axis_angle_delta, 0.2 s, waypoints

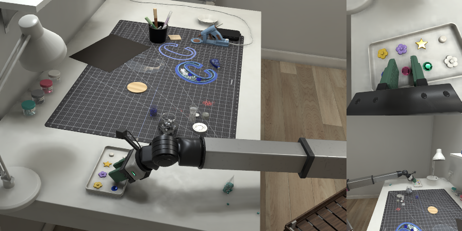R 567 1011 27, 57 49 -66, 65 -76 0, 28. Camera -242 1447 896, 64 -50 -58, -57 -82 6

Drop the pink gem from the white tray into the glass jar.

position: 0.0 0.0 0.0; gripper: 0.0
